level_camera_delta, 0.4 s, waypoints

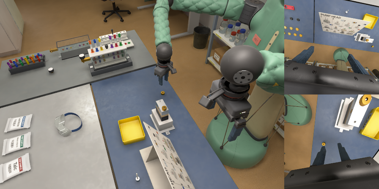R 73 840 891, 0 100 1, -69 0 -73, 39. L 201 511 361, 0 100 0, -26 0 97, 110. Camera 1863, -5 73 68, 100 6 0

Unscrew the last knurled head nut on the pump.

R494509355499547500500 L500500500500500500500
